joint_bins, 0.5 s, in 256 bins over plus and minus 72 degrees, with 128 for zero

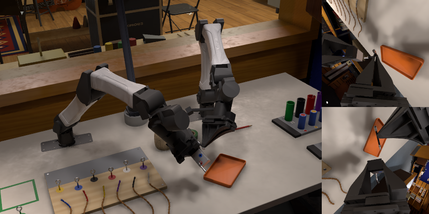R joints 33 45 51 54 62 44, 450 82 129, 11 64 -76, 1 77 64, 35. L joints 11 -7 131 12 70 45, 395 144 99, 58 -47 -67, -20 72 -67, 4. Camera 1394 -295 856, -84 24 -49, 30 95 -4

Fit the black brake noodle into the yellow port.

129 126 132 116 133 193 101 133 129 144 91 135 192 0
